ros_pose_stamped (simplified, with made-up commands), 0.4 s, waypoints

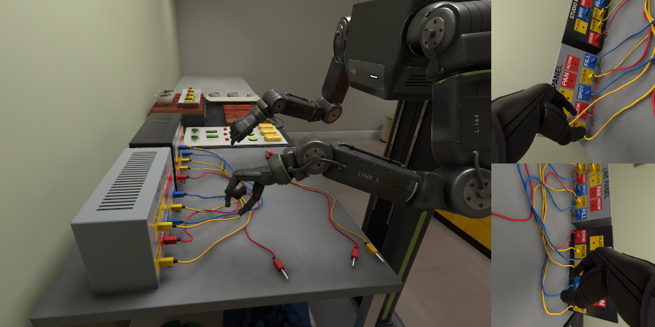R 463 -192 102, 40 -42 -82, 73 68 1, 12, tips 12 22 104, 13 56 105, 5 37 62, -8 34 55, -18 33 49. L 502 250 120, 47 27 -84, -78 58 -25, 11, tips 13 -23 104, 13 -56 105, 5 -36 62, -8 -34 56, -17 -33 50. Base. Camera 542 731 460, -11 -89 -44, -99 11 2
right_pose: {position: {x: 0.4633, y: -0.1920, z: 0.1015}, orientation: {x: 0.381, y: 0.873, z: -0.116, w: 0.280}}
right_gripper: {position: 0.0118}
right_thumb: {thumb_x: 0.0121, thumb_y: 0.0220, thumb_z: 0.1044}
right_index: {index_x: 0.0126, index_y: 0.0561, index_z: 0.1054}
right_middle: {middle_x: 0.0055, middle_y: 0.0367, middle_z: 0.0622}
right_ring: {ring_x: -0.0083, ring_y: 0.0342, ring_z: 0.0550}
right_little: {little_x: -0.0184, little_y: 0.0334, little_z: 0.0493}
left_pose: {position: {x: 0.5021, y: 0.2497, z: 0.1205}, orientation: {x: -0.458, y: 0.843, z: 0.007, w: 0.282}}
left_gripper: {position: 0.0110}
left_thumb: {thumb_x: 0.0125, thumb_y: -0.0226, thumb_z: 0.1042}
left_index: {index_x: 0.0128, index_y: -0.0564, index_z: 0.1049}
left_middle: {middle_x: 0.0053, middle_y: -0.0361, middle_z: 0.0624}
left_ring: {ring_x: -0.0080, ring_y: -0.0340, ring_z: 0.0557}
left_little: {little_x: -0.0174, little_y: -0.0330, little_z: 0.0501}
base: {forward: 0.0000, left: 0.0000, turn_left: 0.000}

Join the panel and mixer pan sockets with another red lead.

right_pose: {position: {x: 0.3913, y: -0.2162, z: 0.0702}, orientation: {x: 0.537, y: 0.788, z: -0.169, w: 0.248}}
right_gripper: {position: 0.0119}
right_thumb: {thumb_x: 0.0126, thumb_y: 0.0222, thumb_z: 0.1052}
right_index: {index_x: 0.0120, index_y: 0.0564, index_z: 0.1050}
right_middle: {middle_x: 0.0054, middle_y: 0.0370, middle_z: 0.0615}
right_ring: {ring_x: -0.0083, ring_y: 0.0342, ring_z: 0.0551}
right_little: {little_x: -0.0180, little_y: 0.0334, little_z: 0.0488}
left_pose: {position: {x: 0.4546, y: 0.2787, z: 0.0819}, orientation: {x: -0.632, y: 0.726, z: 0.121, w: 0.241}}
left_gripper: {position: 0.0113}
left_thumb: {thumb_x: 0.0125, thumb_y: -0.0227, thumb_z: 0.1042}
left_index: {index_x: 0.0127, index_y: -0.0561, index_z: 0.1049}
left_middle: {middle_x: 0.0053, middle_y: -0.0362, middle_z: 0.0626}
left_ring: {ring_x: -0.0081, ring_y: -0.0342, ring_z: 0.0549}
left_little: {little_x: -0.0172, little_y: -0.0330, little_z: 0.0502}
base: {forward: 0.0002, left: 0.0000, turn_left: 0.000}
